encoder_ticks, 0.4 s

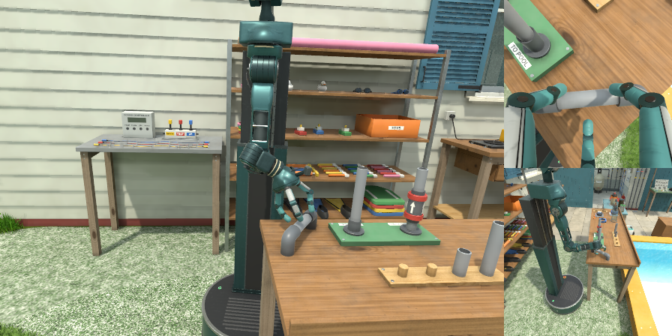R joints 2 3 111 67 -111 76, 409 152 85, 26 45 -85, 53 -80 -26, 76, tips 0 -46 152, 40 23 152, -40 23 152. Torso joints 741. Base. Camera 1332 65 502, -96 -7 -28, -9 100 4
2068,2085,3313,2806,788,2916,76,0,-46,152,40,23,152,-40,23,152,741,0,0,2048

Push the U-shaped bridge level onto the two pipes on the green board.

2048,2107,3228,2792,784,2840,76,0,-46,152,39,23,152,-40,24,152,741,0,0,2048
